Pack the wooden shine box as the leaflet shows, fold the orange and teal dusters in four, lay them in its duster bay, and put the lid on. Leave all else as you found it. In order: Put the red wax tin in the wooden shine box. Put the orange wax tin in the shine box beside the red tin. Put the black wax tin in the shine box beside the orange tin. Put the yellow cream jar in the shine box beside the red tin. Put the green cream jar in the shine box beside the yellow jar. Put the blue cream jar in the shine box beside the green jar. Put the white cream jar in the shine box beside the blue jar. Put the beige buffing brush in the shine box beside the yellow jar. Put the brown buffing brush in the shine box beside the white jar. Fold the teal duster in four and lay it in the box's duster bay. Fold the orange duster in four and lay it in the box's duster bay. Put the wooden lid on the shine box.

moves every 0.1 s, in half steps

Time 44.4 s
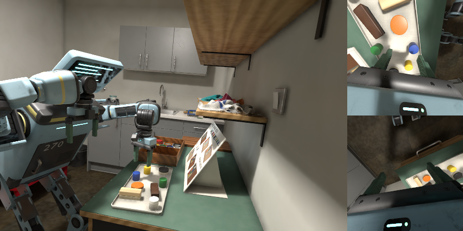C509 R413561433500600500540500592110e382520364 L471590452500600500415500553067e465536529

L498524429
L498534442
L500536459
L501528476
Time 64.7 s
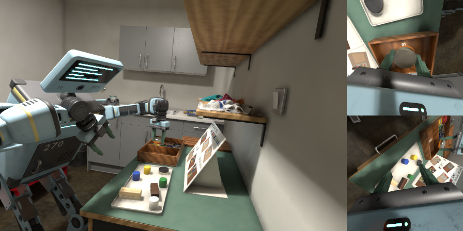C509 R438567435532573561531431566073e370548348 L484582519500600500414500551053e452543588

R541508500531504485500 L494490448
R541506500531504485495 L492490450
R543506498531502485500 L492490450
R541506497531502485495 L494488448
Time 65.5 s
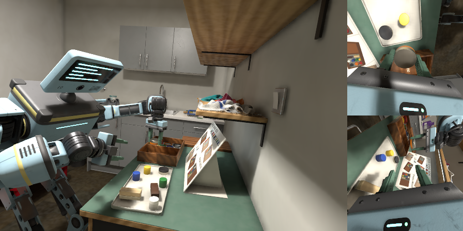C509 R455570435547529584513404526054e366572349 L481578497500600500414500551053e461539570

R520496499530502483500 L495490453
R517496499527502486500 L493492451
R517502499519502492500 L492492440
R518506500510502497500 L490492428
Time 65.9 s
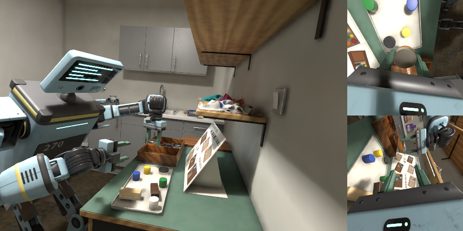C509 R459570434550508586504400507050e366584353 L479576485500600500414499551053e464536560

R518506503506500498500 L489492421499500498500
R518506503505500496500 L489494421
R515504506505500496500 L489494421
R514502507504500499500 L489494421e500488425
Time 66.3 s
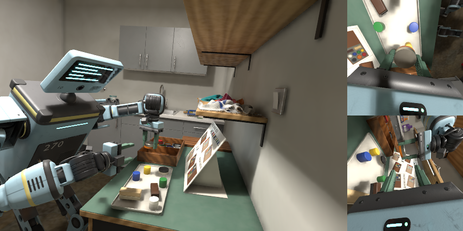C509 R463571435550503586501400503050e368588356 L477575468500600500414500551053e466534544

R509502508504500499500 L490494428e497488430
R506502508503502497500 L492494440e494488440
R505502506 L494496455
R503500503502500499500 L496498470
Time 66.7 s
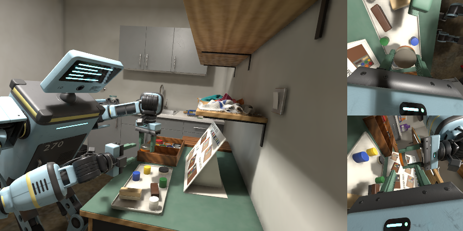C509 R465572437551501586500400501050e370590357 L475573455500600500414500551053e465532531

R501500502 L497500484
hold
hold
hold
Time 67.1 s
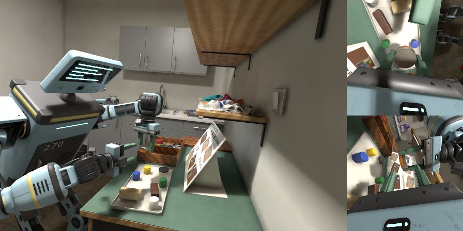C509 R465572437550500586500400500050e370590358 L474573453500600500414500551053e464532529

R507502512500500500497
R515502524500500500493
R523504541
R528504552
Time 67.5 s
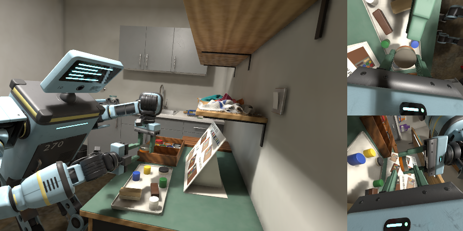C509 R469572443550500586500400500043e374590360 L474573453500600500414500551053e464532529

R532504557
R532502557e546490527
R529500551e542488525
R526500544e535490523
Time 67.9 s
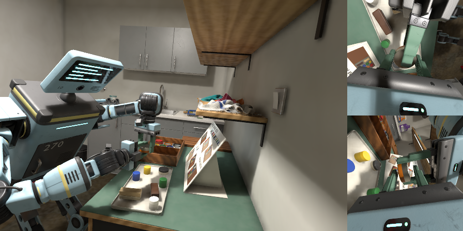C509 R475573455550500586500400500043e384589366 L474573453500600500414500551053e464532529

R518500532
R512500521
R506500511
hold
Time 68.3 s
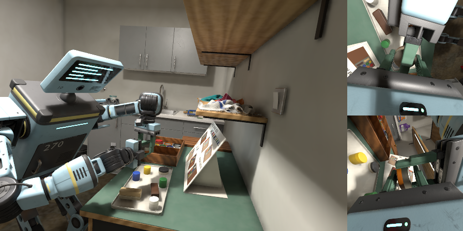C509 R478573459550500586500400500043e388588369 L474573453500600500414500551053e464532529

R500500500
hold
R500500500500500500460
R500500500500500500460
R500500500500500500460
R500500500500500500471
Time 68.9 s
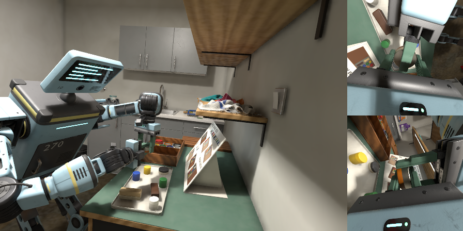C509 R478573459551500586500400500023e388588369 L474573453500600500414500551053e464532529

hold
hold
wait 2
L500500500500500500519
hold
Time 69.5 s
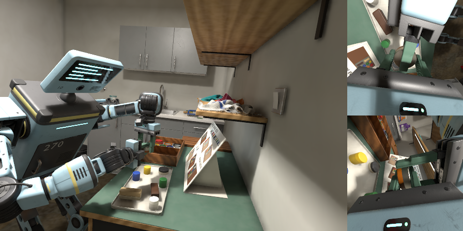C509 R478573459551500586500400500022e388588369 L474573453500600500414500551060e464532529

hold
hold
hold
hold
L502482499
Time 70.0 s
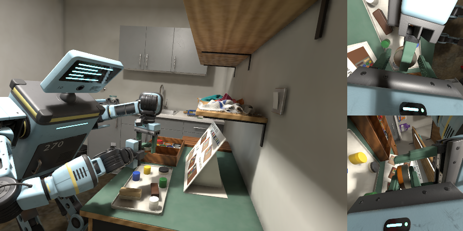C509 R478573459551500586500400500022e388588369 L474573453500600500414500551072e464532529

L502460499
L500442500
R498500501503500503500 L500436500
R500500500510500518500 L500440500
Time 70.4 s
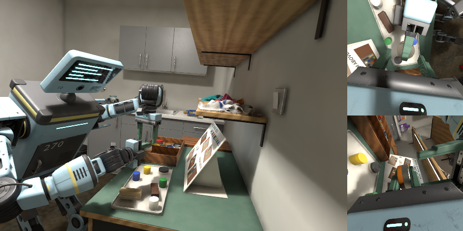C509 R478573459550500586502400499022e388588369 L474561453500600500414500551072e463527527

R500500500521500535500 L500452500
R502498499534500560500 L500468500e491478495
R500500500546498581500 L500482500e492480499
R500500500552498592500 Le496490501
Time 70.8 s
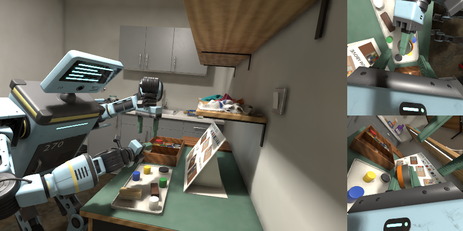C509 R478573459550500586548417472022e388584367 L474555453500600500414500551072e461522526

R500502500554500593500 L500498500
R500500500554500593500
R500500500554500593500
R500500500554500593500
